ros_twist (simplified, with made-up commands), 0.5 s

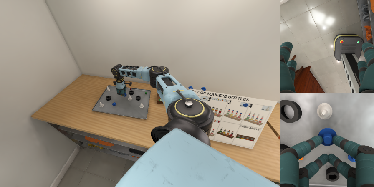R 553 -438 73, 1 -1 -100, -49 87 -1, 15, tips 19 -15 131, 19 16 131, -19 7 130, -19 -4 130. L 455 343 264, 0 0 -100, 0 -100 0, 112, tips 19 66 131, 19 -66 131, -19 -66 131, -19 66 131. Base. Head -54 44. Camera 103 -66 624, 41 -58 -70, -81 -58 0

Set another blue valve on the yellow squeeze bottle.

right_twist: {linear: {x: -0.183, y: -0.084, z: 0.118}, angular: {x: 0.01, y: 0.00, z: -0.45}}
right_gripper: {position: 0.000}
right_thumb: {thumb_x: 0.000, thumb_y: 0.000, thumb_z: 0.000}
right_index: {index_x: 0.000, index_y: 0.000, index_z: 0.000}
right_middle: {middle_x: 0.000, middle_y: 0.000, middle_z: 0.000}
right_ring: {ring_x: 0.000, ring_y: 0.000, ring_z: 0.000}
left_twist: {linear: {x: -0.001, y: -0.001, z: 0.000}, angular: {x: 0.00, y: 0.00, z: 0.00}}
left_gripper: {position: 0.112}
left_thumb: {thumb_x: 0.000, thumb_y: 0.000, thumb_z: 0.000}
left_index: {index_x: 0.000, index_y: 0.000, index_z: 0.000}
left_middle: {middle_x: 0.000, middle_y: 0.000, middle_z: 0.000}
left_ring: {ring_x: 0.000, ring_y: 0.000, ring_z: 0.000}
cmd_vel: {linear: {x: 0.000, y: 0.000}, angular: {z: 0.000}}
head: {pan: 0.00, tilt: 0.00}
